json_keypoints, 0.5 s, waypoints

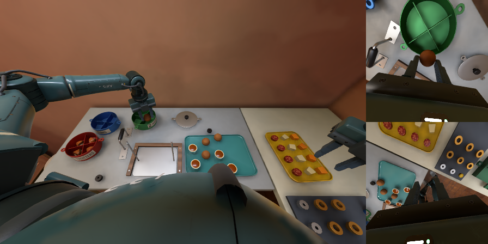R 355 -337 236, 1 0 -100, -59 -80 -1, 37. L 481 321 98, 0 -1 -100, 68 -73 1, 40. Base. Head 16 49. Camera 105 21 563, 63 18 -75, 27 -96 0
{"right": {"points": [354.7, -337.5, 356.3, 372.3, -314.2, 236.4, 338.4, -360.1, 236.1]}, "left": {"points": [481.4, 322.2, 218.1, 501.7, 299.2, 98.2, 460.7, 343.0, 97.9]}, "base": [0.0, 0.0, 0.000], "head": [0.271, 0.851]}

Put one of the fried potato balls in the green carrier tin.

{"right": {"points": [354.8, -337.2, 356.4, 372.3, -314.0, 236.5, 338.4, -359.8, 236.2]}, "left": {"points": [489.9, 341.7, 215.3, 510.3, 319.5, 95.4, 469.8, 363.1, 95.2]}, "base": [-0.3, -0.2, -0.001]}
